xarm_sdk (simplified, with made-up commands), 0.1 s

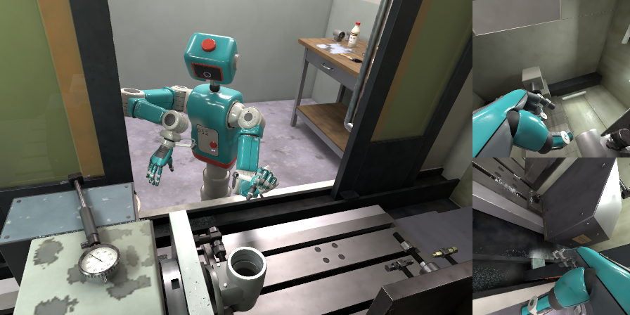R 374 23 979, 0 0 -100, 100 0 0, 63, tips 10 -8 81, 14 69 82, 3 70 83, -8 70 80, -19 69 68. L 458 333 1127, 100 7 -2, 0 -24 -97, 22, tips 10 -9 82, 9 -53 83, 4 -29 49, -6 -27 44, -14 -26 39. Camera 952 508 1568, -75 -33 -57, -45 89 7
right.set_servo_cartesian([374.0, 22.8, 979.4, -179.8, 0.1, 90.1])
right.set_gripper_position(850)
right.move_thumb(9.8, -7.6, 81.3)
right.move_index(13.9, 69.4, 82.1)
right.move_middle(2.6, 69.8, 82.7)
right.move_ring(-8.3, 70.1, 80.3)
right.move_little(-18.6, 68.6, 67.6)
left.set_servo_cartesian([458.2, 332.6, 1127.2, -90.9, -13.8, -86.0])
left.set_gripper_position(293)
left.move_thumb(9.7, -9.0, 82.3)
left.move_index(9.5, -52.7, 83.1)
left.move_middle(4.0, -28.7, 48.7)
left.move_ring(-6.4, -26.7, 43.7)
left.move_little(-14.1, -25.9, 39.4)

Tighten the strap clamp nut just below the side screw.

right.set_servo_cartesian([374.0, 22.5, 979.4, -179.9, 0.0, 90.1])
left.set_servo_cartesian([459.5, 333.2, 1127.0, -90.9, -13.7, -86.0])
left.set_gripper_position(291)
left.move_thumb(9.7, -8.3, 82.2)
left.move_index(9.5, -53.2, 83.1)
left.move_middle(4.0, -28.9, 48.4)
left.move_little(-13.6, -26.0, 38.9)
